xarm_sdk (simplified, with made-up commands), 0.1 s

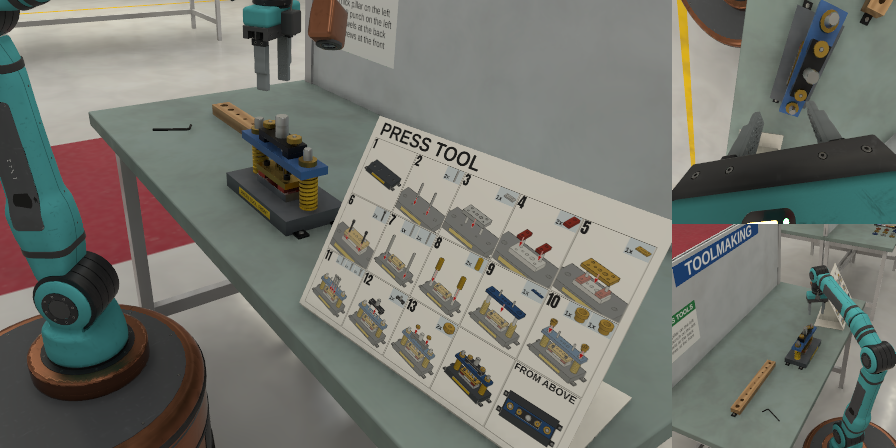R 247 -408 1135, 0 0 -100, 99 15 0, 60. Base. Camera -568 -1053 1418, 74 47 -48, 54 -84 3
arm.set_servo_cartesian([246.9, -407.6, 1135.2, -180.0, 0.1, 98.6])
arm.set_gripper_position(466)
base.move(0.0, 0.0, 0.0)

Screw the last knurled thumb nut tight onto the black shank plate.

finish()
